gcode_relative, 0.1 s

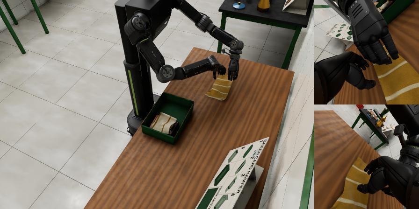R 510 20 897, 8 0 -100, 18 98 1, 40, tips 13 13 105, 18 65 105, 3 66 105, -11 66 102, -23 67 92. L 589 49 895, 7 -2 -100, -19 98 -3, 39, tips 12 -13 105, 18 -65 105, 3 -65 106, -11 -65 103, -23 -67 92. Base. Camera 825 -1242 2075, -35 56 -75, 88 47 -7

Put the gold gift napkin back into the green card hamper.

T1 G91 G1 X-0.2 Y3.3 Z-0.1 A0.2 B-0.2 C2.1 S39.6
T2 G91 G1 X0.0 Y-3.0 Z0.3 A-0.3 B-0.3 C-2.0 S39.7
